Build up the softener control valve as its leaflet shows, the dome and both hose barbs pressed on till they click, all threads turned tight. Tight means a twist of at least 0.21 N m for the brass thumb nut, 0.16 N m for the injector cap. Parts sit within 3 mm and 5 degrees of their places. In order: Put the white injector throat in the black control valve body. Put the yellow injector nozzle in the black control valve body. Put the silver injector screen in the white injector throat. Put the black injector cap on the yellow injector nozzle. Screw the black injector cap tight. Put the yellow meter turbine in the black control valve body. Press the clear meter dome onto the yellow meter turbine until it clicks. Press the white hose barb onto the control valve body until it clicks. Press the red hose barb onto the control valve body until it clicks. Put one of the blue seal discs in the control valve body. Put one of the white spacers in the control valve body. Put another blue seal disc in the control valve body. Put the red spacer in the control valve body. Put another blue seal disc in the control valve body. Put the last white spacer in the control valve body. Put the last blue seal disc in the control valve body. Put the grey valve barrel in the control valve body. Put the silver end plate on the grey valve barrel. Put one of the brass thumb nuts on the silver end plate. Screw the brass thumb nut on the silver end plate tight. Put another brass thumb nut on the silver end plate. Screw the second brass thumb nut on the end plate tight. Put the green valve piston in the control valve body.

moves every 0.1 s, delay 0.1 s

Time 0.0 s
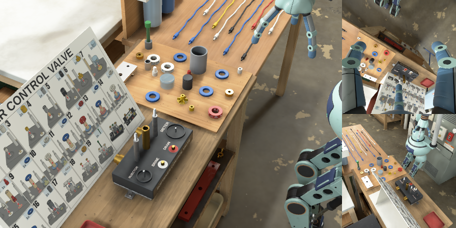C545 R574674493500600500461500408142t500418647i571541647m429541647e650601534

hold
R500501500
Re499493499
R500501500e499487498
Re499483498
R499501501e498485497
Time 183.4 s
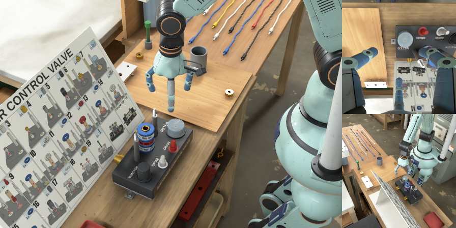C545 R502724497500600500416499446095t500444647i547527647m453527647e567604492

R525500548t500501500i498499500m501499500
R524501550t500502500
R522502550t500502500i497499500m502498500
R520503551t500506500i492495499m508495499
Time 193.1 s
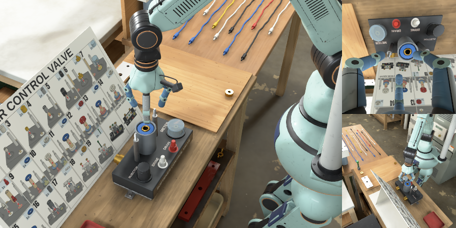C545 R486721479499600500412499452068t500458647i536521647m464521647e557609486

R505500552500515499500
R502505553500515500500
R499508553501515500500
R495511552501516500500
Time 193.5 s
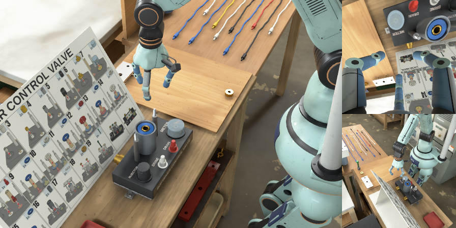C545 R488722505499600499403499475068t500458647i536521647m464521647e559609496

R490514552501517500500
R486516550501516500500
R483517548500516500500
R479518546500516500500
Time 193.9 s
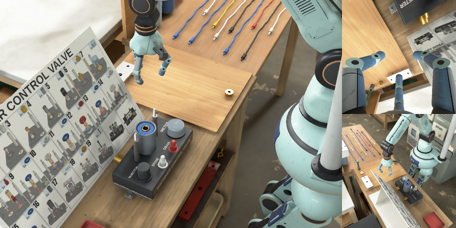C545 R483727524500600499400500496068t500458647i536521647m464521647e553614503

R475519544501515500500
R471521541501515500500
R468522539501515501500
R466522536501514501500
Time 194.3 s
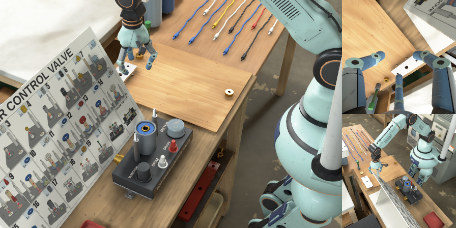C545 R470737545500600499402501522068t500458647i536521647m464521647e540632516

R465523534501513501500
R464525531501513501500
R465526527501512501500
R473523519500508501500
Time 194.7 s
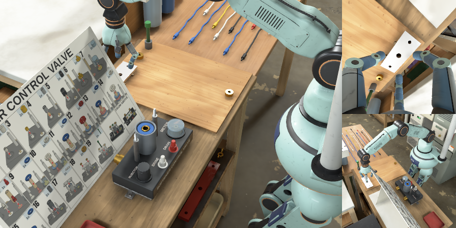C545 R455747559500600499409501541068t500458647i536521647m464521647e529656524

R483519510500505501500
R492511503
R497504500
hold
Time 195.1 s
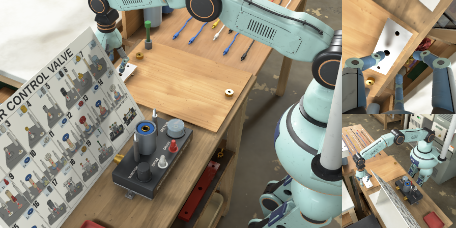C545 R451753561500600499411500545068t500458647i536521647m464521647e526666526

hold
Rt500489500i493496500m507496500
Rt500485500i496498502m504497502
Rt500489501i496498502m504497502
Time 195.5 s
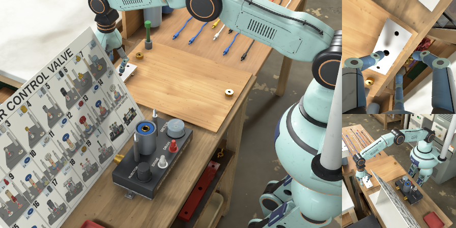C545 R451753561500600499411500545067t500453647i534519647m467520647e527666525

Rt500494501i496498502m504497502
Rt500496501
Rt500495500i496498501m504498501
Rt500495500i496497501m504498501
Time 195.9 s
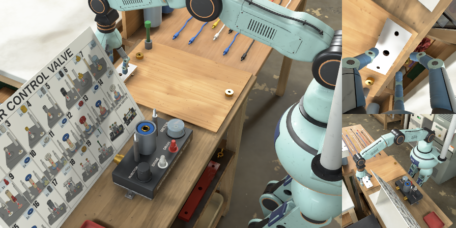C545 R451753561499600499411500545067t500443648i530517649m471517649e527666525

Rt500495500i496497501m504498501
Ri496497501m504498501
Rt500497501i495497501m505497501
Rt500497501i494497500m506497500
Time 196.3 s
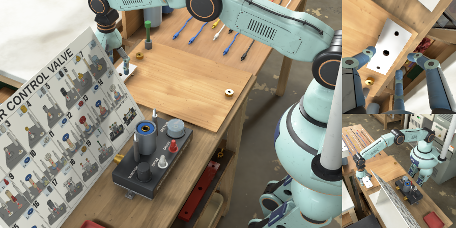C545 R451753561499600499411500545065t500438648i526514650m475514650e527666525

Rt500497500i493496499m507496499
Rt500497498i497499498m504498498
Rt500495500i492496498m507496498
Rt500497501i493496499m507496499
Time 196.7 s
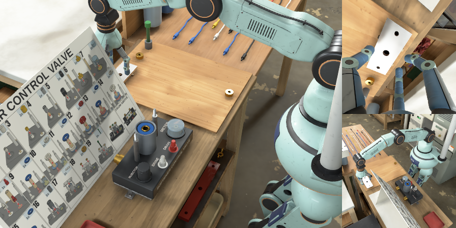C545 R451753561499600499411500545057t500433647i519511649m482510649e527666525

Rt500499501
Rt500497500i493496498m506496498
Rt500495500i493496498m507496498
hold
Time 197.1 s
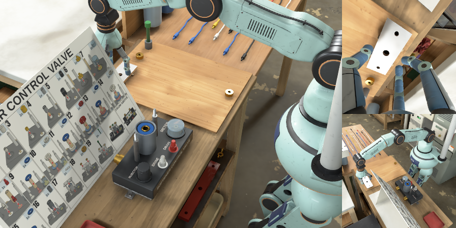C545 R451753561499600499411500545048t500430649i512507648m488507648e527666525

Rt500495500
Rt500494499
Rt500494499
Rt500493498
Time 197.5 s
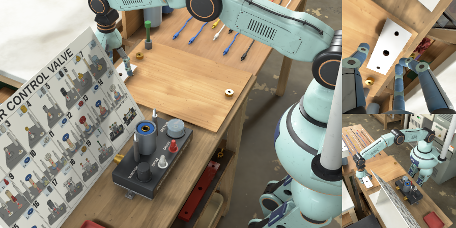C545 R451753561499600499411500545047t500423648i508504647m493504647e527666525

Rt500494498
Rt500494498
R500501501
R499507502501500500500
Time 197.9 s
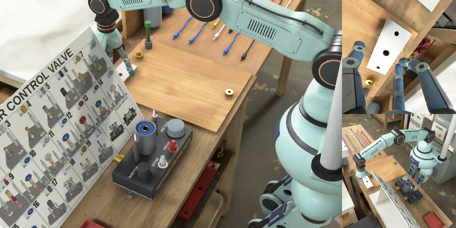C545 R451753561499600499411500545053t500415646i508504647m493504647e526666526

R499512503501501499500
R499514502
R500513501
R500510500
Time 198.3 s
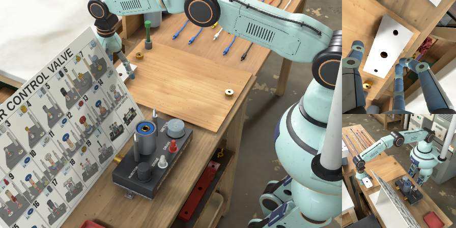C545 R451758562500600500411500545053t500414645i508504647m493504647e526671526

R501507499
R502504498
R504501498
hold
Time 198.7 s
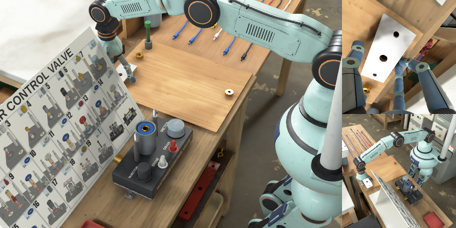C545 R452760562500600500411500545053t500414645i508504647m493504647e526670526

hold
hold
Rt500509501i496498499m504498499
hold
Rt500512501
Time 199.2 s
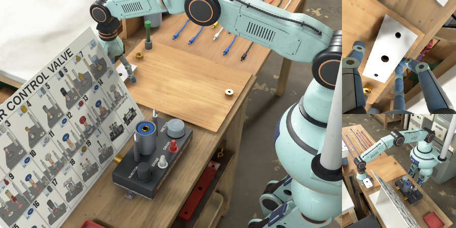C545 R452760562500600500411500545047t500421647i507504647m493504647e526670526

Rt500515500m503498499
Rt500516500m502499499
Rt500514500
Rt500511500i493496496m507496496
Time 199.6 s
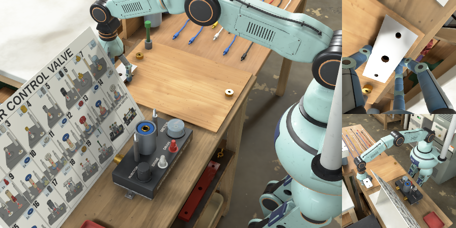C545 R452760562500600500411500545039t500434646i506505648m493504648e526670526

Rt500516500i485490490m516490489
Rt500523500i478485483m523485483
Rt500524499i476485481m524484481
Ri477486483
Rt500524500m522486483
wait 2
R500497500
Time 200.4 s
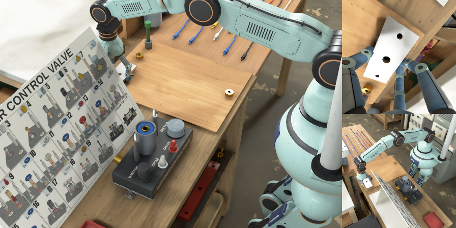C545 R452760562500600500411500545036t500437646i505505647m495505647e526670526

R500493500
R500489500
R500488500
R500488500i478485482
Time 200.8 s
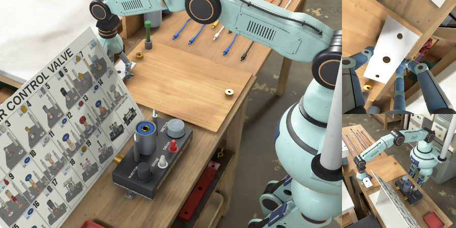C545 R452757562500600500411500545036t500437646i505505647m495505647e526667526

R501488499
R505482496
R509474493
R517469486
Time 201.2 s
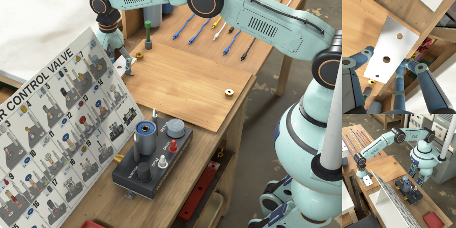C545 R453751561500600500411500545036t500437646i505505647m495505647e527663525

R525468479
R531470473
R532474469
R531476466
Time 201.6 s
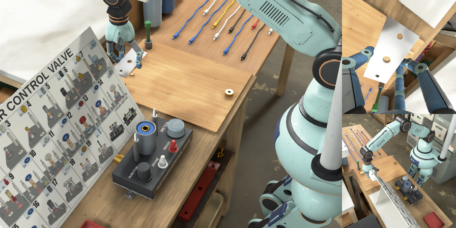C545 R464738551499600501411499545036t500437646i505505647m495505647e535641520

R529478463
R527481460
R524482458
R521483456
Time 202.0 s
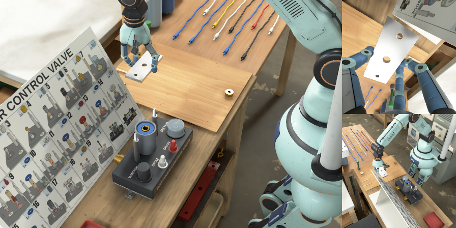C545 R476729535499600501411499545036t500437646i505505647m495505647e545623511

R517485454
R512487452
R508488451
R504490449
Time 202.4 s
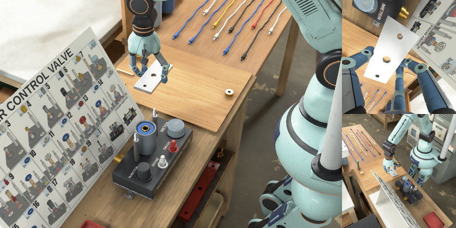C545 R483723515500600501411499545036t500437646i505505647m495505647e554613501

R500491449
R496493449
R493495451
R489498452
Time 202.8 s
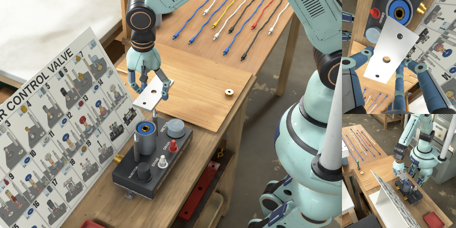C545 R482719490500600501411500545036t500437646i505505647m495505647e556610490

R487502455
R490506467
R493508479
R496505491
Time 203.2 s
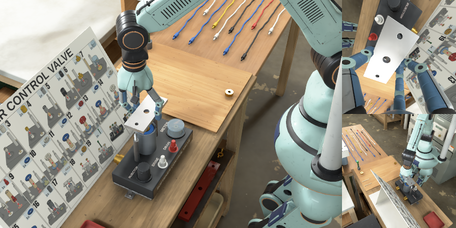C545 R478722475500600501411500545036t500437646i505505647m495505647e551614484

R499502498
hold
hold
hold
R501502501500500501500
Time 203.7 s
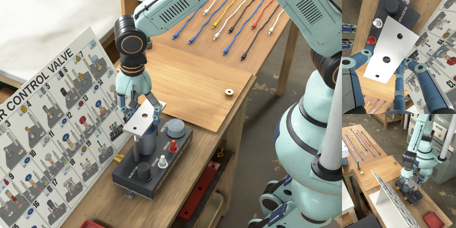C545 R478722474500600500411500545036t500437646i505505647m495505647e551614484

R502504501
R501505501
R500505500
R500505500
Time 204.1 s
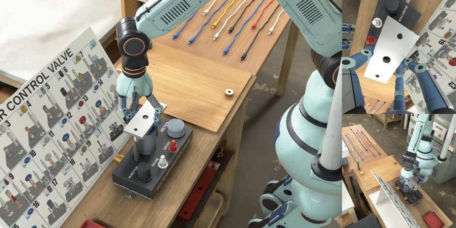C545 R478725474499600500411499545036t500437646i505505647m495505647e551614484

R500505500
hold
hold
hold
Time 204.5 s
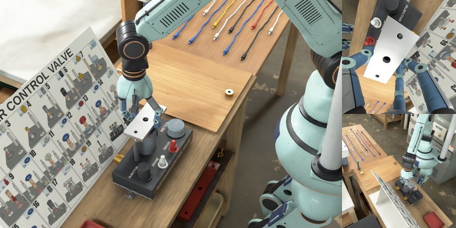C545 R478726474499600500411499545036t500437646i505505647m495505647e550615484

R500506500
R500511500
R500513500
R500510500
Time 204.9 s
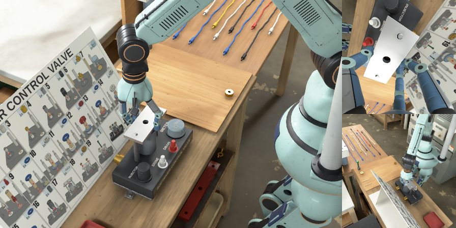C545 R478729474499600500411499545036t500437646i505505647m495505647e549616484

R500505500
R501501500
hold
hold
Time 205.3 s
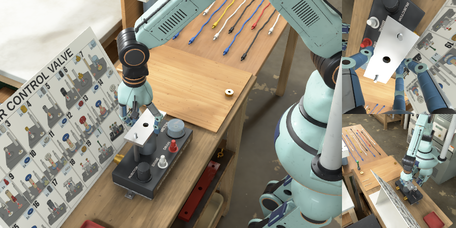C545 R478732474499600500411499545036t500437646i505505647m495505647e548617483

Rt500518501i483489488m517489488
R500498500t500506501i494496497m506496497
R500497500t500499500i501500500m499500500
R500496500t500497500i503501500m497501500
R500493500t500495499i504502499m496502499
R500490500t500485499i525513498m476512498
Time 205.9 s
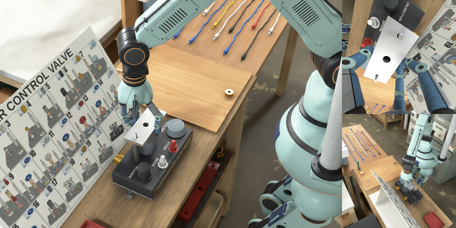C545 R478731474499600500411499545041t500434646i507506648m493506648e548616484

R500489500t500484500i547526496m453525497
R500491500t500490501i549527498m450527499
R500495500t500496501i534519499m465520499
Rm484509499
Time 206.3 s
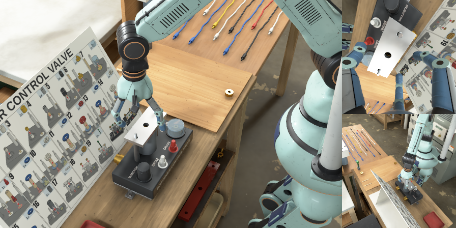C545 R478726474499600500411499545117t500418646i550530647m449529647e550615484

Ri505502500
R500500500500500501500
Rt500503500
Rt500506500
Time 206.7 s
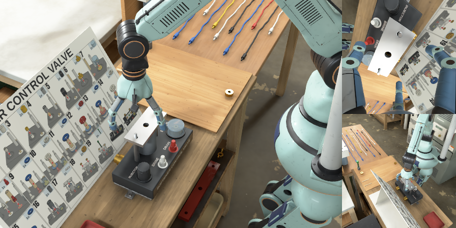C545 R478726474499600500411499545131t500418647i559534646m441534647e550615484

Rt500509500
Rt500508500i495497500m505497500
Rt500514500i489494500m510494500
R501497500t500512500i489494500m510494500
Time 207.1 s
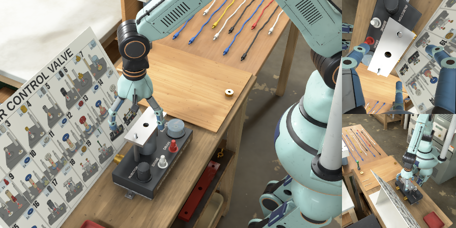C545 R478726474498600500411498545124t500427647i559534646m441534647e550614484

R504491502500499500500t500510500i489494500m510494500
R510486504500497500500t500507500i489494500m510494500
R521487508500493500500t500506500i489494500m510494500
R530491513500490499500t500507500i490494500m510494500
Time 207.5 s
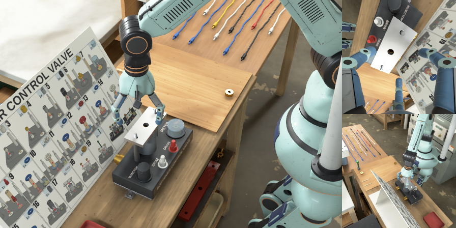C545 R480723475498600500410498543096t500439647i546527646m454527647e553612484

R536496517500488499500t500509500i490494500m510494500
R539501520500487499500t500510500i490494500m510494500
R540506522500486500500t500509500i496497500m505497500
R540508523500485500500t500511500i496497500m505497500
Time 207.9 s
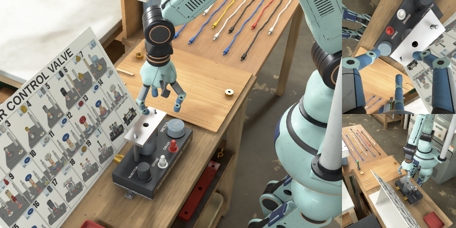C545 R495721482499600500404499527071t500449647i534520647m465520647e564605488

R539510524501486499500t500512500i497498500m504498500
R537511526501486499500t500508500i499500500m501500500
R536513527500486499500t500504499i492496498m508496498
R535514528500486499500t500504500i499500500m501499500
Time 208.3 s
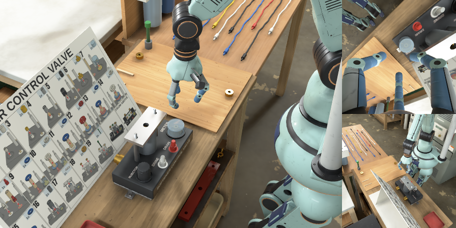C545 R512725493498600500400498506055t500462647i530517647m470517647e574601492

R533514529501487499500t500507498i493496498m508495498
R533515530501486499500t500503500i502501501m498501501
R531516531501486499500
R529517532501486500500i504502501
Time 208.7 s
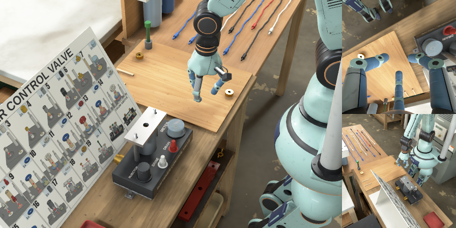C545 R527731506499600499401499485044t500468646i525515645m475514646e578599496

R527518532501487500500
R527518533501487499500
R526520534501487499500
R524521534501488500500
